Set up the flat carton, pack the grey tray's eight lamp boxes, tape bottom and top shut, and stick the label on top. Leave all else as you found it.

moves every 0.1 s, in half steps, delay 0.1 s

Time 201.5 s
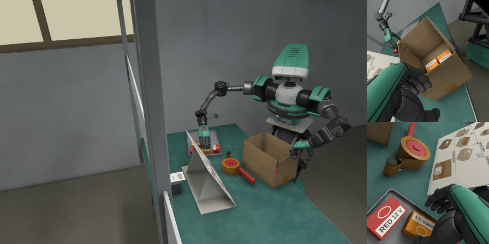C526 R527740638505600501508500400056t515511624i521582626m504583625r488583622l473585609e561674732 L641702536500600500550500413040t515481624i521426626m504426625r488425621l473423610e701677572

R500534500t500505501i500496500m500495500r500495500l500496500
R500562500500498500500
R501554502t500505500i500495500m500495500r500495500l500496500
Rt500504500i500495500m500495500r500495500l500497500
R500500500t500504500i500494500m500495500r500494500l500496500
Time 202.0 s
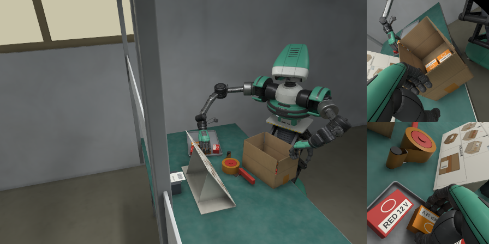C526 R527749638505600501509500400047t515516625i521578626m504577625r488578622l473581609e561677730 L641702536500600500550500413040t515481624i521426626m504426625r488425621l473423610e701677572

Rt500504500i500494500m500495500r500494499
Rt500500499i500498500m500499500r500494499l500496500
Rt500506499i500497499r500496500l500493500
Rt500513498i500495499m500499499r500499500
Rt500517497i500493498m500497498r500499500
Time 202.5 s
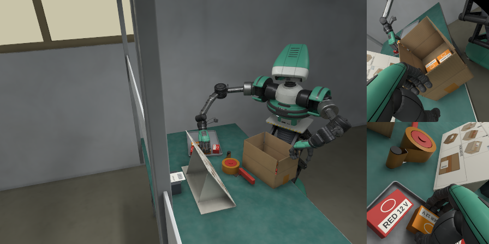C526 R527749638505600501509500400042t516516624i521573626m504574626r487572622l473573610e561677730 L641702536500600500550500413040t515481624i521426626m504426625r488425621l473423610e701677572

R504490499m500497499r500498499
R516448488i500491498m500496499l500499500
R533400473500498500500e500458507
R552378459500496500500e500450500
R568386450500494500500e500454490
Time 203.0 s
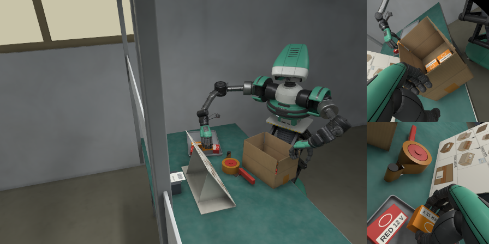C526 R533733634505600500511500401040t516519624i521574625m504574625r487573622l473570609e561671731 L641702536500600500550500413040t515481624i521426626m504426625r488425621l473423610e701677572

R578400440500490500500e499460471
R583408434500488500500e499462458
R586414431502486499500e502464452
R590416431502486499500e504460442
R591420428500486500500
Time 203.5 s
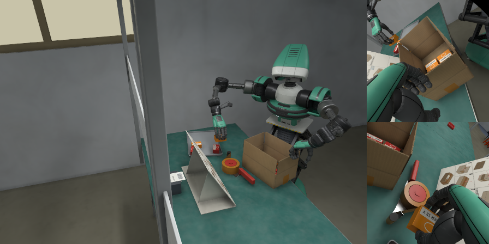C526 R554709617505600502521501402040t516519624i521574625m504574625r487573622l473570609e561661721 L641702536500600500550500413040t515481624i521426626m504426625r488425621l473423610e701677572

R594426425499486498500
R599442422499484498500e516470424
R604456418499484498500e521470415
R606472414500486500500e529476411
R610486414500486500500e534486408
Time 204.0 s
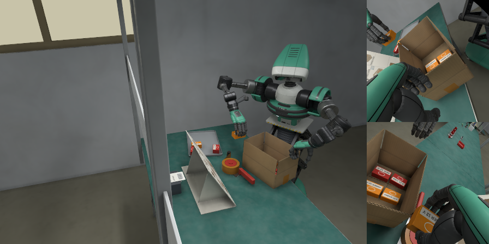C526 R580696596505600502534500406040t516519624i521574625m504574625r487573622l473570609e566653700 L641702536500600500550500413040t515481624i521426626m504426625r488425621l473423610e701677572

R610492414498486501500e541490405
R610494414498486501500e552498402
R610498414497486500500e559500404
R609508415497486500500e567508406
R594544425499488498500e562524419
